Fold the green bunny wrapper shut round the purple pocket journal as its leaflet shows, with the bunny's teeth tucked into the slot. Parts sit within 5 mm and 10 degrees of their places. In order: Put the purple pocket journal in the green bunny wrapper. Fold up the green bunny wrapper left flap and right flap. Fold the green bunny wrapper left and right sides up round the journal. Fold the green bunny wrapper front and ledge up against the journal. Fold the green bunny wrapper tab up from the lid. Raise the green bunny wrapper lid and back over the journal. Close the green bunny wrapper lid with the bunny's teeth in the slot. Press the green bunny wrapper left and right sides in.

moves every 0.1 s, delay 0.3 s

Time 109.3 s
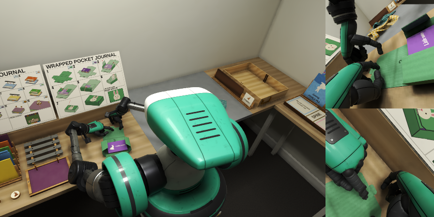C542 R455765497514598485433521571041t515508617i515585618m506544574r490541566l479539560e542701454 L437772480521596520430529435000t533422594i529386619m505460564r490462559l478462554e438716383

R497503491 Li499509504
R500503493
R501503493 Li499510504
R502503494 Li499511504
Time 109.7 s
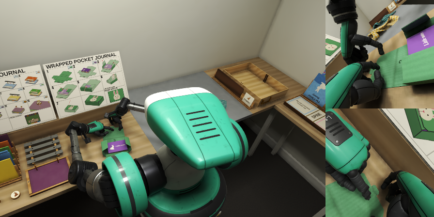C542 R454765495514598485433520572042t515508617i514586618m506544574r490541566l479539560e542701454 L437772480521596520430529435000t533422594i529386620m505460564r490462559l478462554e438716383

R502503496i501499501
R502502498i501498501
R501502499i501497501
Ri501496500 Li499511503
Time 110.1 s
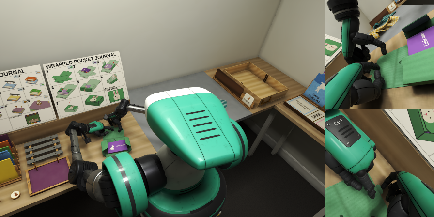C542 R454765492514598485433520572043t515508617i514588618m506544574r490541566l479539560e544702454 L437772480521596520430530435000t533422594i529387620m505460564r490462559l478462554e438716383

Ri501495500
Li498512504
Ri501495500
Li498512504
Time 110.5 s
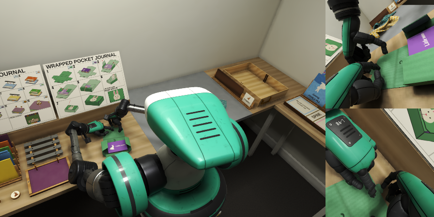C542 R455765492514598485433520572043t515508617i515588619m506544574r490541566l479539560e544702454 L437772480521595520430530435000t533422594i529388620m505460564r490462559l478462554e438716383

R501501498i501495500
R501499497i501494500 Li498513504
R501498497
R501499496
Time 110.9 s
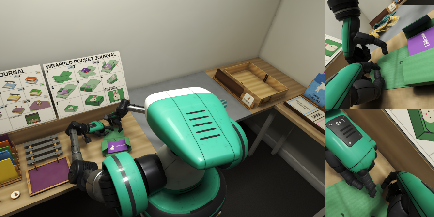C542 R455765492514598485433521572042t515508617i515587618m506544574r490541566l479539560e544702454 L437772481521595520430530435000t533422594i529389621m505460564r490462559l478462554e438716383

R501500495 Li498513504
R502501495
R502502496 Li498514505
R501503497
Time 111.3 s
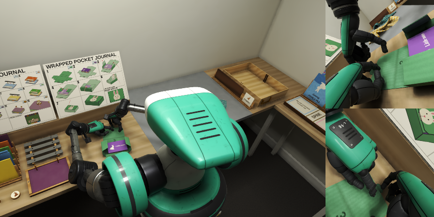C542 R455763491514598485433520572041t515508617i515584618m506544574r490541566l479539560e545702455 L437772481521595520430530435000t533422594i529389621m505460564r490462559l478462554e438716383

R500503497i500499500
R500504497
R500504498i500501500
R500504500
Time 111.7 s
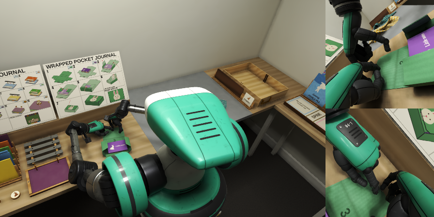C542 R456764489514598485433521571040t515508617i516583618m506544574r490541566l479539560e546703455 L437772481522595521430530435000t533422594i529389621m505460564r490462559l478462554e438716383

R500504500i500501500
R500504500i500502500
Ri500502501 L499510499
Ri500503501 Li498513504
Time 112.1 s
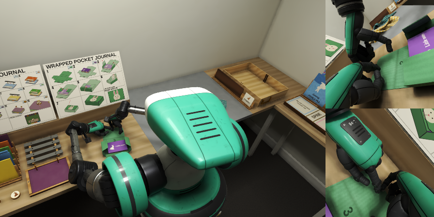C542 R456765488514598485433521571040t515508617i515583618m506544574r490541566l479539560e546703455 L437772481521595521430530435000t533422594i529390621m505460564r490462559l478462554e438716383

hold
Ri500504501
L499508498
L497498497i499513503
Ri500505501 L494486493498500502500i499513503
L487476483502500498500i500511502
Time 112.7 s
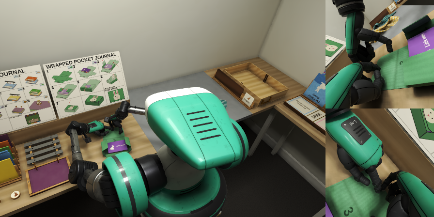C542 R456765488514598485433520571040t515508617i515583618m506544574r490541566l479539560e547703455 L437772480521596520430530435000t533422594i528390622m505460564r490462559l478462554e438716383

R501504500i500507501 L484472472506499494500i501497499
L492480461505498493500i501491498
Ri500508501 L503488455503497495500i501490498
Ri500508501 L512493453500494499500i501492498
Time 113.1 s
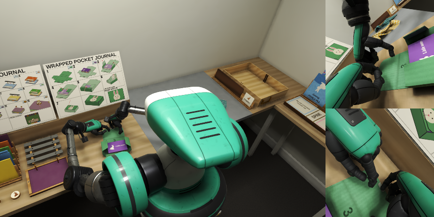C542 R455765488514598485433520571040t515508617i515582618m506544574r490541566l479539560e547703455 L433763473524594524432534436000t533422594i528402624m505460564r490462559l478462554e433719372

Ri500509501 L517494454497491501500e492506436
L518495458494488503500i500498499
Ri500510501 L518497463493487505500
L516499471492487505500
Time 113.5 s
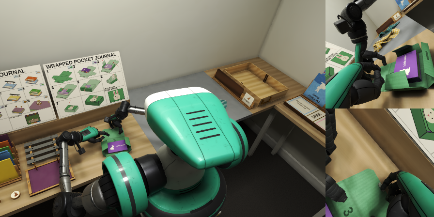C542 R456765488514598485433520571040t515508617i515583618m506544574r490541566l479539560e547703455 L438758454524593528439536430000t533422594i529391622m505460564r490462559l478462554e431725346

L515503478491487505500
Ri501509501 L514507485491487505500
L512509490491487505500
Ri500509501 L509508495492489504500
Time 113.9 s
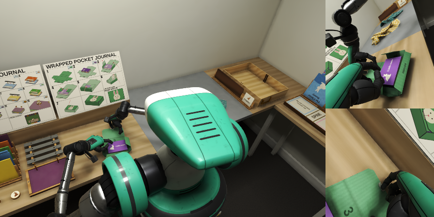C542 R456764488514598485433520571041t515508617i515585618m506544574r490541566l479539560e547703455 L445758440511597520452523415000t533422594i529390621m505460564r490462559l478462554e429721329

L506507497494493503500
L503504500497496502500
hold
hold
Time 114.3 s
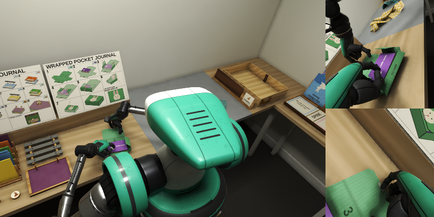C542 R456764488513598485433520571042t515508617i515586618m506544574r490541566l479539560e547703455 L449761437503599510465510407000t533422594i529390621m505460564r490462559l478462554e430722327

hold
hold
hold
L499501501
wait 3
Ri500507500 L499504500
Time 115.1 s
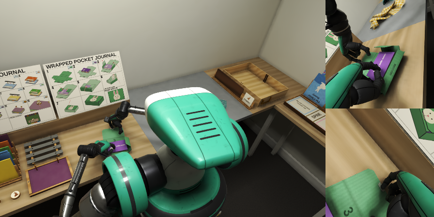C542 R456764488513598485433520571042t515508617i515586618m506544574r490541566l479539560e547703455 L450761437502600509466509406000t533422594i529390621m505460564r490462559l478462554e431723328

Ri499507500 L500507500
L500507501
L499505501
L498503500
Ri500507501 L497502499499500500500
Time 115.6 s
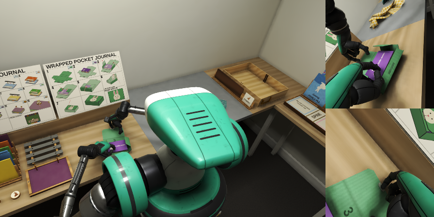C542 R455764488513598485433520571042t515508617i515586618m506544574r490541566l479539560e547703455 L450763437503600509466509406000t533422594i529390621m505460564r490462559l478462554e431723327

L495502499
L494502499
L496502499
Ri500506501 Li499503501
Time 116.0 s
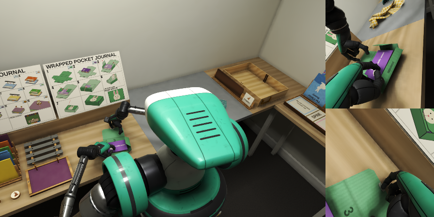C542 R456764488513598485433520571042t515508617i515586618m506544574r490541566l479539560e547703455 L449764436503600509466510406000t533422594i529388621m505460564r490462559l478462554e431723327

Li499504502
Lt499500501
L499503500
L499507501i498505502
R501504501 L500512501
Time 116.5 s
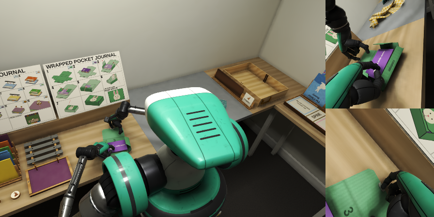C542 R456764488513598485433520571042t515508617i515586618m506544574r490541566l479539560e547703455 L448764436503600509466510406000t533422594i530388620m505460564r490462559l478462554e431722327

R500499504 L500512500t500501500
R500493508 Lt501501500i498506502
R503486515i500502500
R509485518i500496499 Li498507503
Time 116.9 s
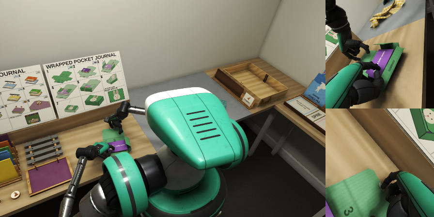C542 R456764487514598485433520571042t515508617i515587619m506544574r490541566l479539560e547703455 L449764436504599511466512407000t532422595i529388621m505460564r490462559l478462554e431723326

R514499514i500494499 Li498507503
R514512507 Li498508503
R508512503
R502505502
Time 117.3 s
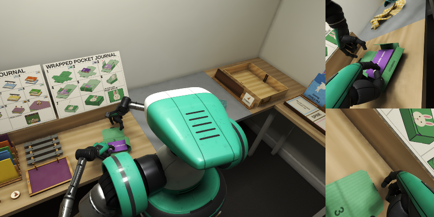C542 R458759493514598485433521571044t515508617i515589619m506544574r490541566l479539560e549701457 L448765437505599513466513407000t533422594i529388621m505460564r490462559l478462554e431723326

R499501501 Li498508503
hold
hold
Lt500499500i498509503
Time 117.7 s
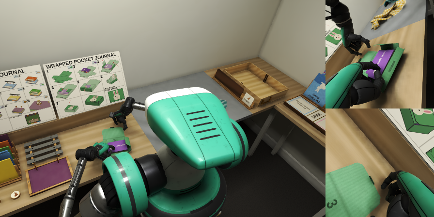C542 R461763494514598484433521571042t515508617i515586618m506544574r490541566l479539560e551703457 L449765437505599513466514407000t533422594i529389621m505460564r490462559l478462554e431723326

R499501502
hold
R499501502 Li498509503
Li498510503
Lt500501500
